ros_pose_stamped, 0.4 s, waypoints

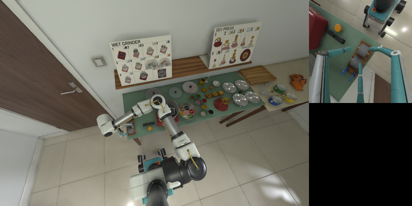R 421 142 100, 0 -34 -94, 1 94 -34, 67, tips 0 -40 200, 35 20 199, -34 20 199. Base. Camera 119 -17 1015, 48 -12 -87, -25 -97 0
pose: {position: {x: 0.4206, y: 0.1425, z: 0.0998}, orientation: {x: 0.004, y: 0.985, z: -0.173, w: 0.001}}
gripper: {position: 0.0668}
thumb: {thumb_x: 0.0000, thumb_y: -0.0398, thumb_z: 0.1997}
index: {index_x: 0.0347, index_y: 0.0203, index_z: 0.1993}
middle: {middle_x: -0.0343, middle_y: 0.0195, middle_z: 0.1993}
base: {forward: 0.0000, left: 0.0000, turn_left: 0.000}

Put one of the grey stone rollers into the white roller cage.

pose: {position: {x: 0.4202, y: 0.1409, z: 0.0439}, orientation: {x: 0.004, y: 0.985, z: -0.172, w: 0.001}}
gripper: {position: 0.0669}
thumb: {thumb_x: 0.0000, thumb_y: -0.0400, thumb_z: 0.1997}
index: {index_x: 0.0347, index_y: 0.0201, index_z: 0.1989}
middle: {middle_x: -0.0344, middle_y: 0.0195, middle_z: 0.1992}
